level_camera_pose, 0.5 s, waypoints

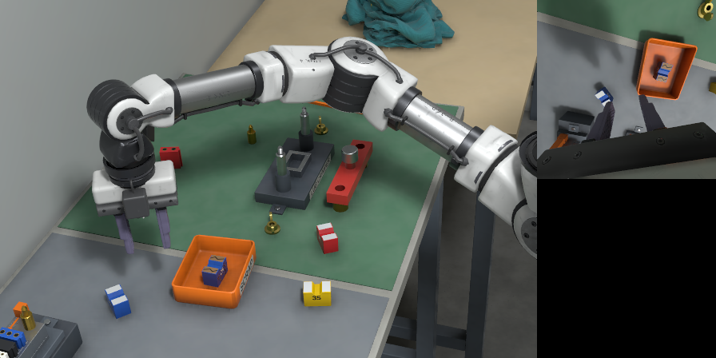R -242 822 981, 1 100 0, 99 -1 13, 42. Base. Camera 932, -5 59 80, 100 8 0
R440706495501600500599499513042 B500500500

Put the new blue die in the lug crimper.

R424714490501600500590499543042
